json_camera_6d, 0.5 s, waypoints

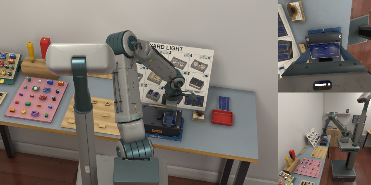R 143 105 1906, -3 73 69, -18 67 -72, 99. Base. Camera 1453, 3 -73 -69
{"arm": {"position": [0.143, 0.105, 1.906], "rotation": [0.983, 0.145, -0.112, -0.181, 0.670, -0.720], "gripper": 0.099}, "base": [0.000, 0.000, 0.000]}

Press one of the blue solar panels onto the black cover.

{"arm": {"position": [0.142, 0.113, 1.913], "rotation": [0.983, 0.145, -0.111, -0.180, 0.671, -0.719], "gripper": 0.088}, "base": [0.000, 0.000, 0.000]}
